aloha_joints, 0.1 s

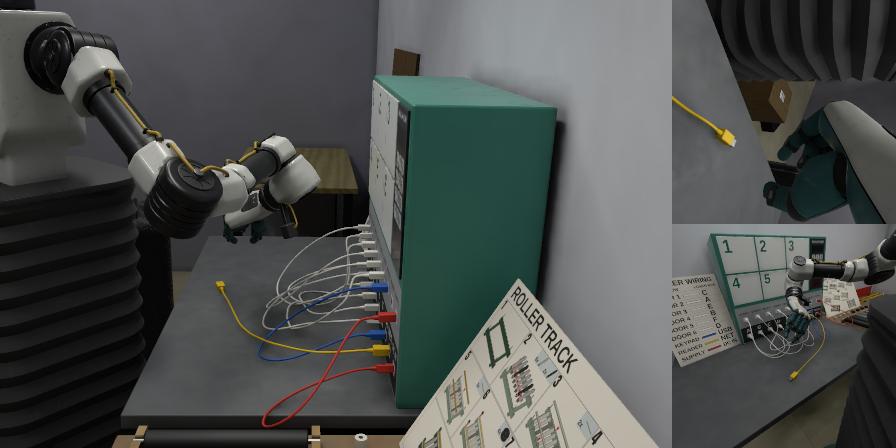R joints -9 56 118 106 -83 -131, 316 -239 949, 43 50 -75, -76 65 0, 14, tips 15 27 124, 15 67 125, 7 44 74, -10 40 66, -21 39 60. Torso joints 432. Base. Camera -570 -1276 1386, 72 63 -28, 66 -75 2
[-0.158, 0.971, 2.060, 1.854, -1.441, -2.286, 0.14, 0.015, 0.027, 0.124, 0.015, 0.067, 0.125, 0.007, 0.044, 0.074, -0.010, 0.040, 0.066, -0.021, 0.039, 0.060, 0.432, 0.000, 0.000, 0.000]

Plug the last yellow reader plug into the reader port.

[-0.139, 0.737, 2.026, 1.667, -1.665, -2.364, 0.14, 0.015, 0.026, 0.124, 0.015, 0.067, 0.125, 0.007, 0.044, 0.074, -0.010, 0.040, 0.066, -0.021, 0.039, 0.060, 0.432, 0.000, 0.000, 0.000]
